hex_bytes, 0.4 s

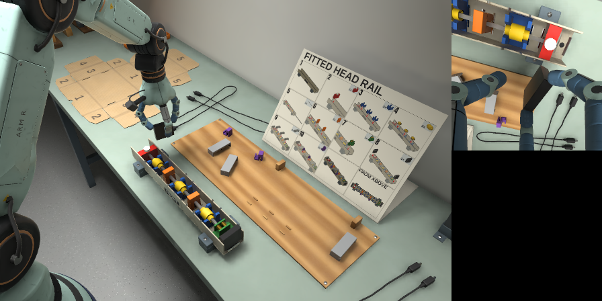R -184 624 791, 3 100 -3, -42 4 91, 58, tips 0 -36 147, 33 18 147, -33 19 147. Base. Camera 752, -1 67 74, 100 2 0

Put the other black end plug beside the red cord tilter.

AC68EE84F81780253EB1A8008008007F480E7FA800800800800800800
